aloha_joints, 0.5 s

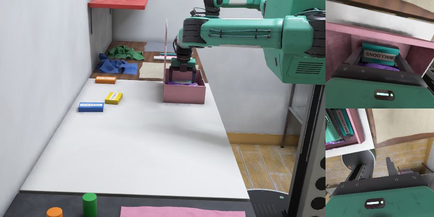R joints 83 100 -78 139 94 -92 39, 324 -433 192, 0 0 -100, -1 -100 0, 36. L joints 85 -22 -108 67 92 -67 0, 454 -301 24, 0 -11 -99, -100 -1 0, 94. Torso joints 616. Base. Camera 551 1363 570, -1 -93 -38, -100 -1 4
[1.482, -0.392, -1.884, 1.171, 1.597, -1.172, 0.007, 0.85, 1.445, 1.746, -1.364, 2.424, 1.643, -1.606, 0.689, 0.33, 0.616, 0.000, 0.000, 0.000]

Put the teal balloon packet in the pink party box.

[1.482, -0.391, -1.883, 1.170, 1.598, -1.173, 0.015, 0.99, 1.445, 1.746, -1.364, 2.424, 1.643, -1.606, 0.689, 0.33, 0.616, 0.000, 0.000, 0.000]
